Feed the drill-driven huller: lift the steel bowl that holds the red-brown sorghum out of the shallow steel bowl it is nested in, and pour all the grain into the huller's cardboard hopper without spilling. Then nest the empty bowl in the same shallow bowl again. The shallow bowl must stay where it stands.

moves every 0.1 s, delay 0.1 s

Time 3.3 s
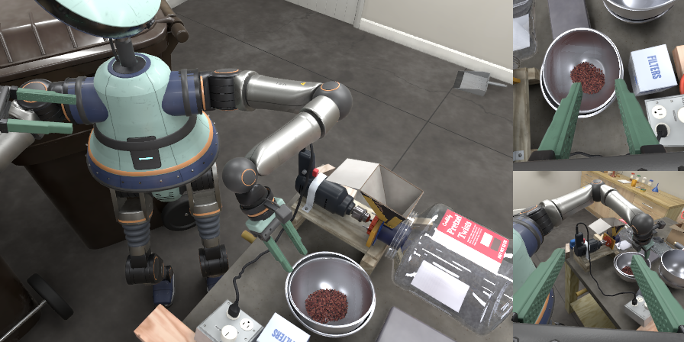C549 R418624393594528521523494403080e338674381 L526695352550581470438510422035e545642424

L508541470494487504496
L509534475494488504500e490513483
L508526482494489503500
L506516490495492502500
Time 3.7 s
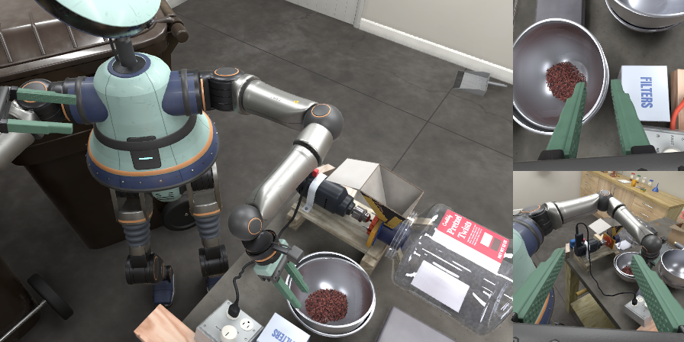C549 R418624393594528521523494403080e338674381 L529710341551582473452501412029e540649414

L504508495497496501500
L502503498
hold
hold
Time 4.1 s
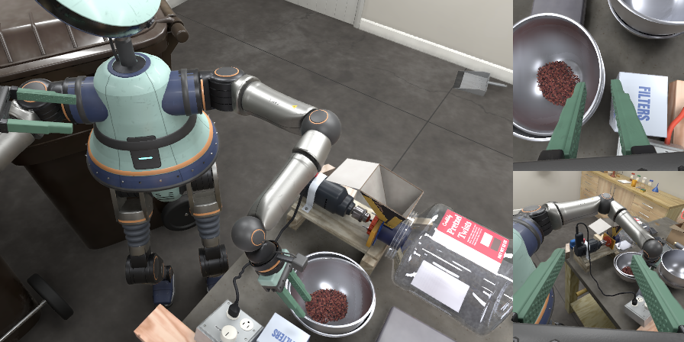C549 R418624393594528521523494403080e338674381 L531715338552581473459496409029e538652413

hold
L503503498
L506509496
L510516493
L513520491500500501500
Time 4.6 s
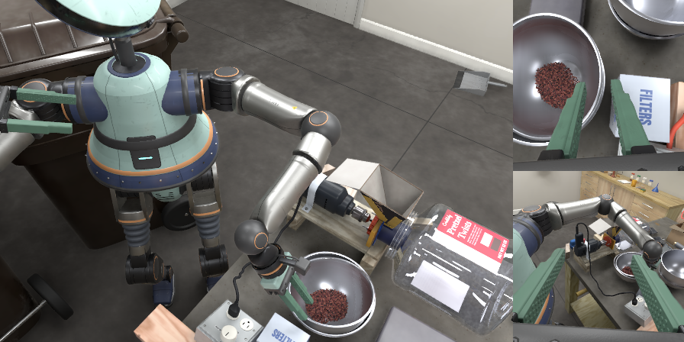C549 R418624393594528521523494403080e338674381 L532717338552581473459496409029e539653412

L515523491
L514522492499500500497
L511518494
L509514495
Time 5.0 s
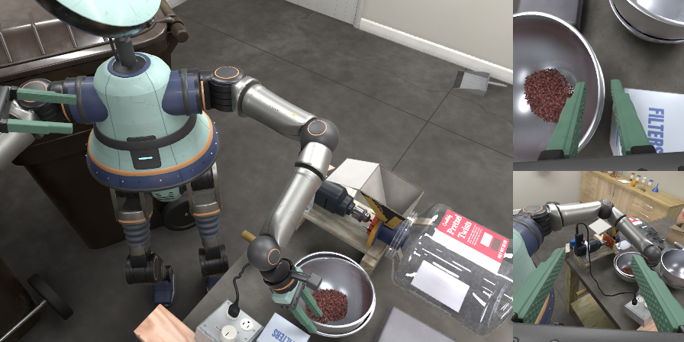C549 R418624393594528521523494403080e338674381 L539727334551581473459496409026e538657411

L506509496
L504506498
L502503499
hold
